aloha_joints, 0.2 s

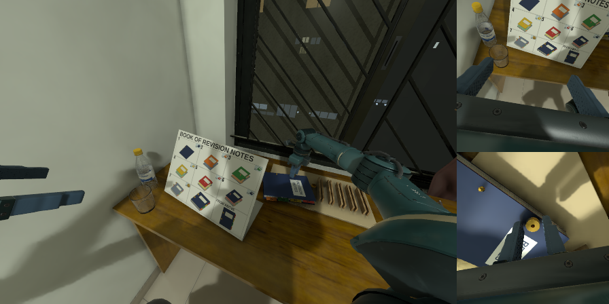R joints 64 55 -64 45 77 -82 150, 517 -550 804, 1 0 -100, 32 -95 0, 29. L joints 51 60 -17 135 -92 81 13, 403 175 1113, 54 -56 -63, -75 -67 -5, 110. Torso joints 358. Base. Camera 111 -33 1306, 77 -32 -55, -38 -93 0
[0.897, 1.052, -0.295, 2.352, -1.612, 1.413, 0.230, 1.00, 1.118, 0.952, -1.126, 0.789, 1.341, -1.429, 2.612, 0.26, 0.358, 0.000, 0.000, 0.000]

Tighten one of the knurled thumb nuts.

[0.896, 1.053, -0.295, 2.352, -1.611, 1.413, 0.230, 1.00, 1.116, 0.953, -1.122, 0.794, 1.339, -1.432, 2.156, 0.26, 0.358, 0.000, 0.000, 0.000]
